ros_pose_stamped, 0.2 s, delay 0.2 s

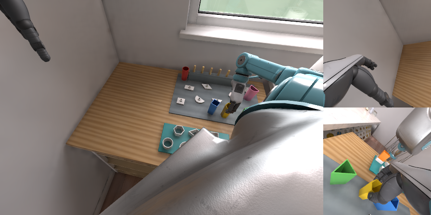R 182 -581 87, 1 0 -100, -46 89 0, 35, tips 15 21 124, 21 71 125, 4 71 125. L 472 -27 499, 0 0 -100, -100 0 0, 96, tips 15 12 123, 21 -106 124, 4 -106 125. Base. Head -40 54. Camera 81 -47 661, 45 -38 -81, -64 -77 0
right_pose: {position: {x: 0.1816, y: -0.5813, z: 0.0869}, orientation: {x: -0.239, y: 0.971, z: -0.002, w: 0.002}}
right_gripper: {position: 0.0350}
right_thumb: {thumb_x: 0.0152, thumb_y: 0.0213, thumb_z: 0.1241}
right_index: {index_x: 0.0209, index_y: 0.0711, index_z: 0.1253}
right_middle: {middle_x: 0.0041, middle_y: 0.0715, middle_z: 0.1249}
left_pose: {position: {x: 0.4724, y: -0.0274, z: 0.4993}, orientation: {x: 0.707, y: -0.707, z: 0.000, w: 0.000}}
left_gripper: {position: 0.0960}
left_thumb: {thumb_x: 0.0152, thumb_y: 0.0120, thumb_z: 0.1231}
left_index: {index_x: 0.0212, index_y: -0.1057, index_z: 0.1242}
left_middle: {middle_x: 0.0041, middle_y: -0.1062, middle_z: 0.1253}
base: {forward: 0.0000, left: 0.0000, turn_left: 0.000}
head: {pan: -0.696, tilt: 0.941}

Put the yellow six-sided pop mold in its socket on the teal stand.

right_pose: {position: {x: 0.1833, y: -0.5743, z: 0.1411}, orientation: {x: -0.244, y: 0.970, z: -0.002, w: 0.002}}
right_gripper: {position: 0.0199}
right_thumb: {thumb_x: 0.0162, thumb_y: 0.0383, thumb_z: 0.1205}
right_index: {index_x: 0.0210, index_y: 0.0582, index_z: 0.1223}
right_middle: {middle_x: 0.0043, middle_y: 0.0654, middle_z: 0.1232}
left_pose: {position: {x: 0.4724, y: -0.0273, z: 0.4993}, orientation: {x: 0.707, y: -0.707, z: 0.000, w: 0.000}}
base: {forward: -0.0001, left: 0.0001, turn_left: 0.000}
head: {pan: -0.694, tilt: 0.939}
